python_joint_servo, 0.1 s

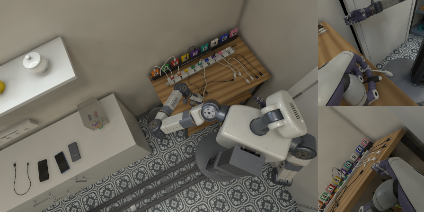R joints -25 12 -10 104 112 -45 -20, 346 -30 842, -4 100 2, 100 3 1, 96, tips 15 -12 123, 21 106 124, 4 106 125, -13 107 122, -28 104 102. L joints -54 44 33 125 97 -81 -54, 172 319 849, -37 -22 -90, -49 87 -1, 2, tips 18 -34 106, 19 -58 108, 6 -45 63, -10 -43 56, -22 -41 51. Torso joints 723. Base. Camera -270 211 2256, 23 25 -94, 42 -90 -13
right.servo_j([-0.434, 0.209, -0.170, 1.810, 1.960, -0.778, -0.349])
right.gripper.move(0.096)
right.move_thumb(0.015, -0.012, 0.123)
right.move_index(0.021, 0.106, 0.124)
right.move_middle(0.004, 0.106, 0.125)
right.move_ring(-0.013, 0.107, 0.122)
right.move_little(-0.028, 0.104, 0.102)
left.servo_j([-0.946, 0.776, 0.575, 2.185, 1.698, -1.417, -0.941])
left.gripper.move(0.002)
left.move_thumb(0.018, -0.034, 0.106)
left.move_index(0.019, -0.058, 0.108)
left.move_middle(0.006, -0.045, 0.063)
left.move_ring(-0.010, -0.043, 0.056)
left.move_little(-0.022, -0.041, 0.051)
torso.move(0.723)
base.move(0.000, 0.000, 0.000)

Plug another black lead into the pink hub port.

left.servo_j([-0.952, 0.706, 0.652, 2.138, 1.684, -1.570, -1.063])
left.gripper.move(0.000)
left.move_thumb(0.018, -0.042, 0.103)
left.move_index(0.020, -0.051, 0.104)
